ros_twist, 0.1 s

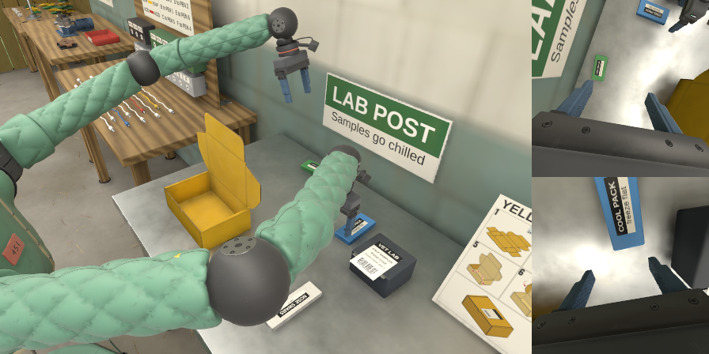R 928 -130 69, 0 0 -100, 34 -94 0, 85. L 961 194 324, 15 -27 -95, -91 -42 -2, 83. Base. Camera 468 -772 787, 30 75 -59, 93 -37 -1

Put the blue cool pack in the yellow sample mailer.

right_twist: {linear: {x: 0.003, y: 0.001, z: -0.003}, angular: {x: 0.00, y: 0.00, z: 0.00}}
right_gripper: {position: 0.085}
left_twist: {linear: {x: 0.004, y: 0.002, z: -0.004}, angular: {x: 0.00, y: 0.00, z: 0.00}}
left_gripper: {position: 0.083}
cmd_vel: {linear: {x: 0.008, y: 0.031}, angular: {z: -0.04}}
